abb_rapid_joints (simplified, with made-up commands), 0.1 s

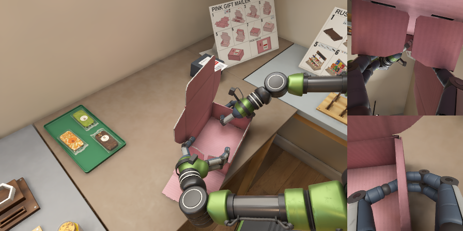R joints -11 -14 86 53 -40 54, 478 -105 22, 64 -2 -76, -1 -100 2, 4, tips 0 -12 125, 12 9 129, -12 9 128. L joints 18 -3 65 87 -64 152, 440 102 83, 0 -97 -23, 100 2 -9, 101, tips 0 60 146, 12 -58 147, -12 -58 147. Torso joints 784. Base. Camera 302 547 692, 36 -59 -72, -85 -53 1
T_ROB_R: MoveAbsJ [-11.2,-14.0,86.4,53.0,-40.5,54.1], v10, fine, tool0;
T_ROB_R: g_MoveTo 4.0;
T_ROB_R: Set_thumb [0.0,-12.1,125.2];
T_ROB_R: Set_index [11.5,8.8,128.6];
T_ROB_R: Set_middle [-11.5,9.2,128.0];
T_ROB_L: MoveAbsJ [18.5,-2.5,65.4,87.3,-63.9,151.7], v10, fine, tool0;
T_ROB_L: g_MoveTo 100.9;
T_ROB_L: Set_thumb [0.0,60.2,145.5];
T_ROB_L: Set_index [11.5,-57.7,147.0];
T_ROB_L: Set_middle [-11.5,-57.9,146.6];
Set_torso [783.5];
Set_base [0.0,0.0,0.0];

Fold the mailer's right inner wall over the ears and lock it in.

T_ROB_R: MoveAbsJ [-12.0,-13.1,83.2,55.0,-37.9,51.1], v150, fine, tool0;
T_ROB_R: g_MoveTo 0.4;
T_ROB_R: Set_thumb [0.0,-2.1,119.7];
T_ROB_R: Set_index [11.5,-1.4,122.9];
T_ROB_R: Set_middle [-11.5,-2.1,123.5];
T_ROB_L: MoveAbsJ [18.3,-1.7,63.2,86.6,-63.8,152.9], v100, fine, tool0;
T_ROB_L: Set_thumb [0.0,60.4,145.2];
T_ROB_L: Set_index [11.5,-56.2,146.8];
T_ROB_L: Set_middle [-11.5,-58.4,146.6];
Set_torso [781.7];
Set_base [0.0,0.1,0.0];
